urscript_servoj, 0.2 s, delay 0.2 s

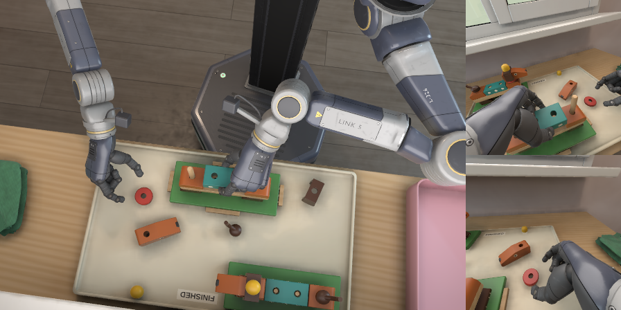R joints 72 75 -107 108 47 -33 79, 509 -189 69, 13 55 -82, 97 -23 0, 35, tips 15 12 124, 15 81 125, 6 43 74, -10 40 66, -21 39 59. L joints 35 81 -97 123 35 -75 116, 436 15 136, 10 -45 -89, -98 -20 -1, 25, tips 15 -19 124, 15 -72 125, 7 -45 63, -10 -43 56, -22 -42 51. Torso joints 457. Base. Camera 645 103 1053, -27 -9 -96, -33 94 0
servoj([1.2578, 1.3021, -1.8747, 1.8771, 0.8149, -0.5752, 1.3867]) # right
rq_move(162) # right
set_thumb([0.015, 0.012, 0.124]) # right
set_index([0.015, 0.081, 0.125]) # right
set_middle([0.006, 0.043, 0.074]) # right
set_ring([-0.010, 0.040, 0.066]) # right
set_little([-0.021, 0.039, 0.059]) # right
servoj([0.6187, 1.4089, -1.6923, 2.1530, 0.6061, -1.3068, 2.0194]) # left
rq_move(190) # left
set_thumb([0.015, -0.019, 0.124]) # left
set_index([0.015, -0.072, 0.125]) # left
set_middle([0.007, -0.045, 0.063]) # left
set_ring([-0.010, -0.043, 0.056]) # left
set_little([-0.022, -0.042, 0.051]) # left
set_torso([0.457])
set_base([0.000, 0.000, 0.0000])

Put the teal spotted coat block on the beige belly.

servoj([1.2576, 1.3033, -1.8744, 1.8772, 0.8167, -0.5751, 1.3863]) # right
set_little([-0.021, 0.039, 0.060]) # right
servoj([0.6214, 1.3934, -1.7297, 2.1456, 0.5690, -1.2877, 2.0342]) # left
rq_move(230) # left
set_thumb([0.017, -0.041, 0.119]) # left
set_index([0.018, -0.051, 0.119]) # left
set_ring([-0.010, -0.044, 0.056]) # left
set_little([-0.021, -0.041, 0.051]) # left
set_base([0.000, 0.000, -0.0001])
